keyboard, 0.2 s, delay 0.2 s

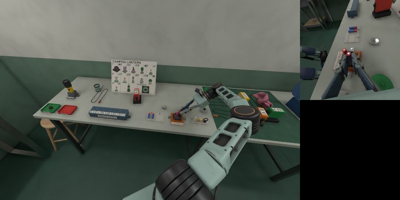R 234 623 579, -78 61 -14, -17 0 98, 13. Base. Camera 690, 0 66 75, 100 0 0

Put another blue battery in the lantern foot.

> f1 z15
